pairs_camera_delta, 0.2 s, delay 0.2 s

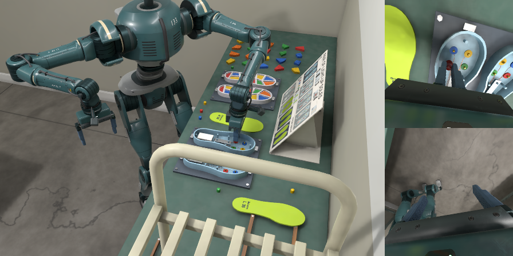R -347 28 1333, 2 75 66, -86 35 -38, 110. L 178 35 1443, 2 76 65, -31 62 -72, 13. Base. Camera 1850, -2 -76 -65

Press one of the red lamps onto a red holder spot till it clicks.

R: position x=+0 y=+0 z=+0 | L: position x=+0 y=+15 z=+13 rotation rx=-0.1 ry=+0.0 rz=+0.0 grip=-13 | base forward=+0 left=+0 turn_left=+0.0
